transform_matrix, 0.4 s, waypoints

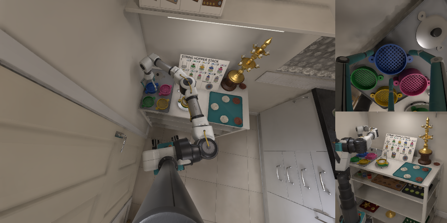R 670 46 65, 0 0 -100, 0 -100 0, 119, tips 0 -66 199, 57 33 199, -57 33 200. Base. Camera 53 -12 1016, 33 -5 -94, -17 -99 0
matrix: 1.000 -0.004 -0.002 0.670 -0.004 -1.000 -0.003 0.046 -0.002 0.003 -1.000 0.065; gripper: 0.119; thumb: 0.000 -0.066 0.199; index: 0.057 0.033 0.199; middle: -0.057 0.033 0.200
base: 0.000 0.000 0.000

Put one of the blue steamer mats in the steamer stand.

matrix: 1.000 0.004 0.000 0.671 0.004 -1.000 -0.001 0.047 0.000 0.001 -1.000 0.043; gripper: 0.120; index: 0.058 0.033 0.199
